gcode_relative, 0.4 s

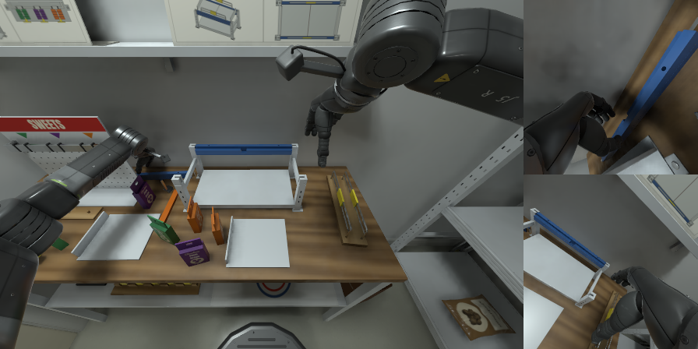R 455 -117 310, 0 0 -100, 100 0 0, 96, tips 15 -12 123, 21 106 124, 4 106 125, -13 107 122, -28 104 102. L 668 485 60, -8 53 -84, -100 0 9, 36, tips 15 -21 124, 21 -73 125, 4 -72 125, -12 -73 122, -27 -75 109. Base. Head 0 37. Camera 130 1 524, 73 0 -68, 0 -100 0

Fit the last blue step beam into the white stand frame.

T2 G91 G1 X-0.1 Y-0.2 Z-17.8 A0.0 B0.0 C0.0 S36.8
